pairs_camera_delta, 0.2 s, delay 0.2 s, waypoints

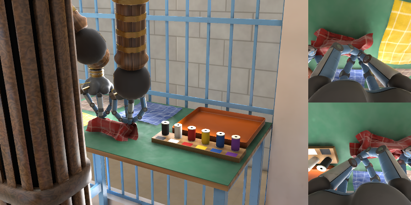R -102 78 1493, 2 94 33, -24 -31 92, 0, tips 0 5 176, 15 2 169, 0 23 178, -17 1 169. L -239 55 1570, 2 94 33, -97 10 -22, 0, tips 0 1 180, 15 0 168, 7 -11 174, -10 -11 182. Base. Camera 618, -2 -94 -33

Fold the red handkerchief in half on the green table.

R: position x=+10 y=+9 z=+22 rotation rx=+0.1 ry=+0.0 rz=-0.1 thumb thumb_x=+0 thumb_y=+20 thumb_z=-14 index index_x=-10 index_y=-1 index_z=-6 middle middle_x=+0 middle_y=-32 middle_z=-21 ring ring_x=+9 ring_y=-1 ring_z=-5 | L: position x=+11 y=+8 z=+23 rotation rx=+0.0 ry=+0.3 rz=-0.8 grip=+1 thumb thumb_x=+0 thumb_y=-27 thumb_z=-18 index index_x=-7 index_y=+0 index_z=-5 middle middle_x=-7 middle_y=+24 middle_z=-18 ring ring_x=+43 ring_y=+10 ring_z=-31 | base forward=+0 left=+0 turn_left=+0.0
